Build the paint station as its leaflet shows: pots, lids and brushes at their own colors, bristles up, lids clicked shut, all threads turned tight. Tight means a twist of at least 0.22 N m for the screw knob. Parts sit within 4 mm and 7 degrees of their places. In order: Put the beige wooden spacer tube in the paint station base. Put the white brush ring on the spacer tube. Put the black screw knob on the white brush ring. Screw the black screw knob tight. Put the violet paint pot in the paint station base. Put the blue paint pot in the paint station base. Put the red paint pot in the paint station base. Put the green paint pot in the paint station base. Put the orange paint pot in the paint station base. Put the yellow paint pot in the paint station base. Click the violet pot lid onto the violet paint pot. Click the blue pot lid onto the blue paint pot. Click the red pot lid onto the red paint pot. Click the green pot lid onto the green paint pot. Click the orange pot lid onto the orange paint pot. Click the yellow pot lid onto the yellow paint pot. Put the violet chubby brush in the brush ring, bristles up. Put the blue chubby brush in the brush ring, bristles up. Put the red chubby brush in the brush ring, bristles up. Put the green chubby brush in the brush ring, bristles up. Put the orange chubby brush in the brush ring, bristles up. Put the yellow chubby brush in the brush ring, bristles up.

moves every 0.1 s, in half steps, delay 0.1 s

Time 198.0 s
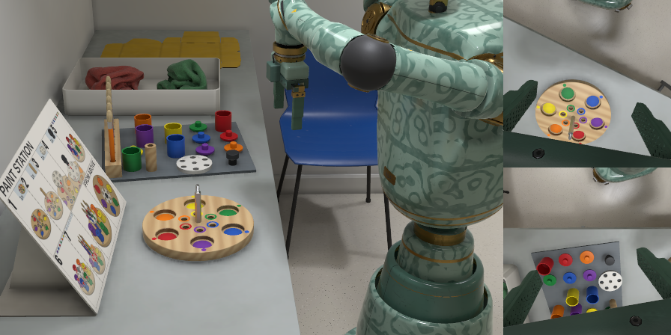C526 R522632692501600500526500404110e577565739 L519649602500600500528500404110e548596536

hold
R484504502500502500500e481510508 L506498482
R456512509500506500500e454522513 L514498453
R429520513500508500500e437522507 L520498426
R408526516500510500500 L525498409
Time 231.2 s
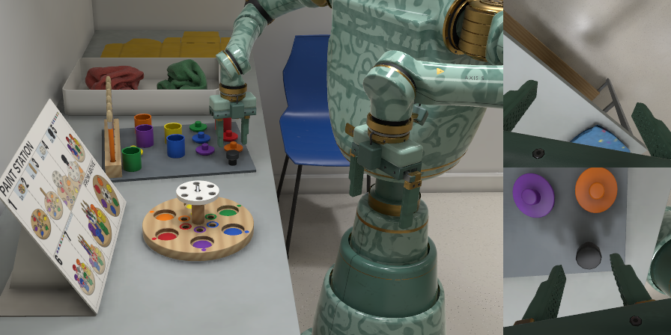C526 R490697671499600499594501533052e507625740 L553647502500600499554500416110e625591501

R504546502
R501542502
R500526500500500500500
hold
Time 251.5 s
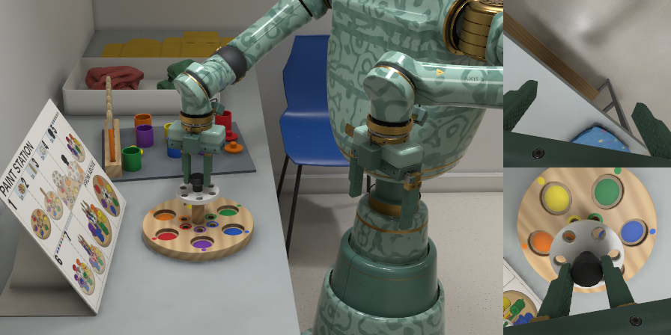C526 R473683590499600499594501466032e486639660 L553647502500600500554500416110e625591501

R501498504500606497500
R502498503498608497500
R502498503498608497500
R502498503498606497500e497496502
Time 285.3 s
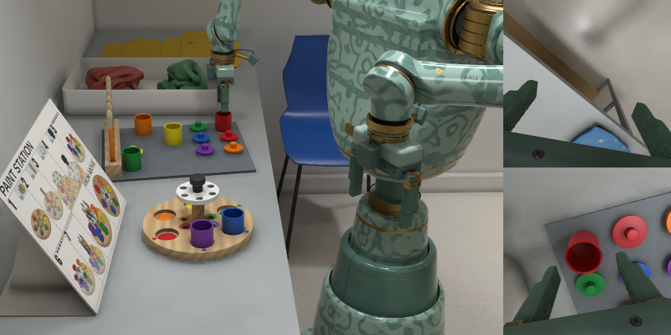C526 R482692727499600500516500401065e505570743 L553647502500600499554500416110e625591501

hold
R501518504
R501538507
R502548506
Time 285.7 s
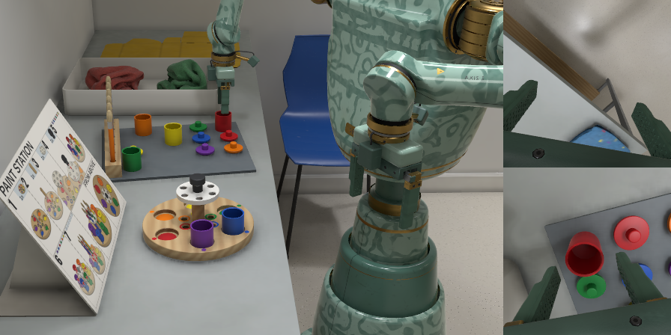C526 R482695727499600500516500401065e505572743 L553647502500600499554500416110e625591501

R501544502
R500528500
hold
hold
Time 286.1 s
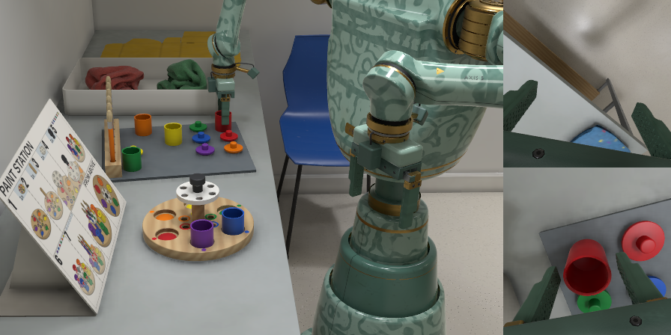C526 R483702728500600500517500401065e503580744 L553647502500600499554500416110e625591501

R500498500500502500476
hold
R500498500500500500500
hold
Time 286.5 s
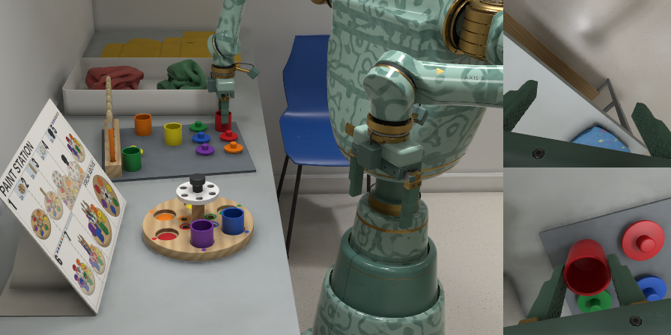C526 R483702728500600500516500401046e503580744 L553647502500600499554500416110e625591501

hold
R500500500
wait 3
R502470499
R499442493
R492422468
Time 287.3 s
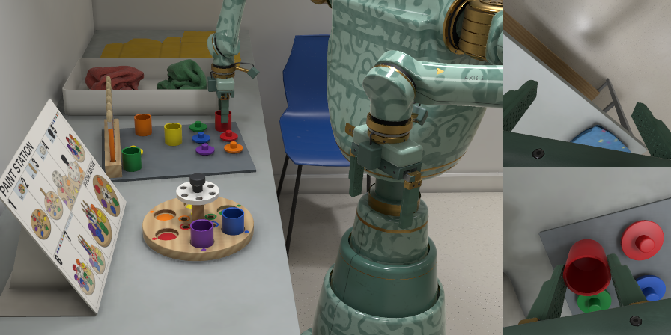C526 R482700728500600500516500401046e504578744 L553647502500600499554500416110e625591501

R487422441
R481432418
R477448406
R475458397
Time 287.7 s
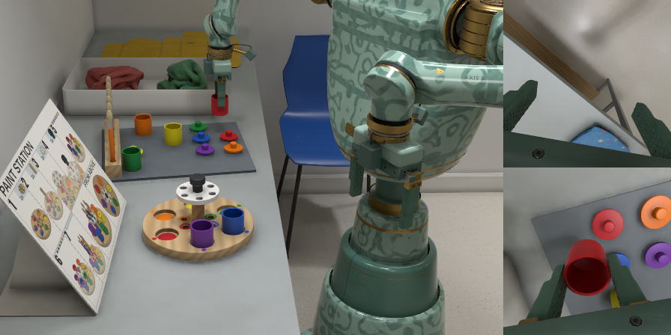C526 R480685717499600500516501401046e505567742 L553647502500600499554500416110e625591501

R474464396
R474470396500498500500
R476472395e477598506
R477476393e482646509 Le498504501
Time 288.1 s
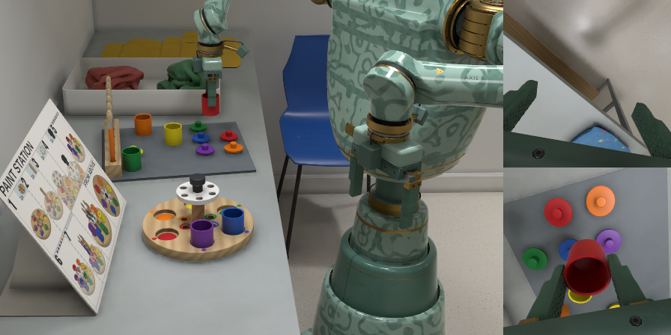C526 R474677695500600501516501401046e501574741 L553647502500600499554500416110e625591501

R476478395e485688494
R477482396498502501500e479698458
R476486389
R477490386
